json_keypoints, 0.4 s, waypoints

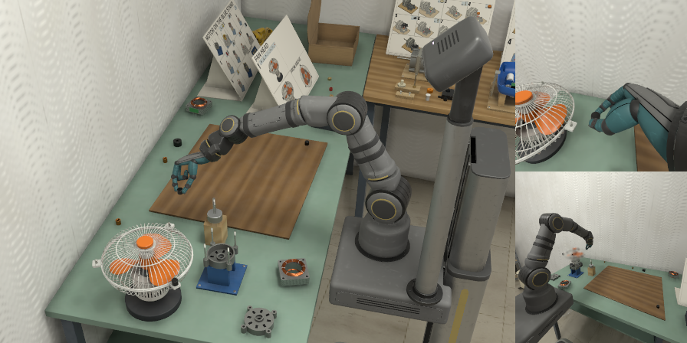R 607 75 243, 10 61 -78, 99 -17 -1, 4, tips 13 28 104, 13 51 105, 6 38 53. Base. Camera 58 1351 1297, 20 -78 -59, -97 -25 -1
{"arm": {"points": [595.3, 1.9, 337.0, 595.5, 77.3, 242.9, 619.2, 73.2, 242.7], "thumb": [12.8, 27.7, 104.5], "index": [13.1, 50.5, 105.0], "middle": [5.8, 38.0, 53.2]}, "base": [0.0, 0.0, 0.000]}

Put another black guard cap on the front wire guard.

{"arm": {"points": [613.3, 42.9, 303.8, 610.6, 118.7, 210.2, 630.9, 116.7, 210.3], "thumb": [12.8, 33.7, 102.5], "index": [14.1, 44.5, 103.0], "middle": [5.8, 38.1, 53.2]}, "base": [0.0, 0.1, 0.000]}
